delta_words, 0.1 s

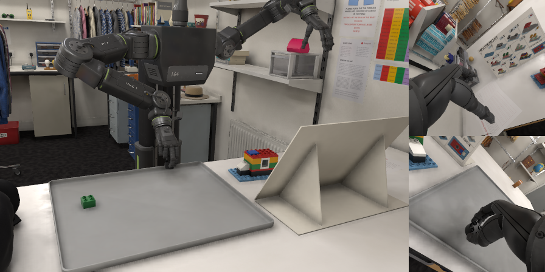R -89 422 1071, 0 100 0, 43 0 -90, 24, tips 13 19 104, 20 55 105, 5 57 105, -8 34 48, -18 34 44. L 404 47 1321, 0 100 0, -59 0 81, 81, tips 13 10 103, 18 -89 104, 3 -89 105, -11 -90 102, -24 -88 86. Base. Camera 471, 1 29 96, 100 -5 0

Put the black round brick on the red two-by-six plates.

R right 23 up 51 near 6 tipaway 0 close 15t502523493i498489497m500489496r499501499l500501499 L right 0 B500500500
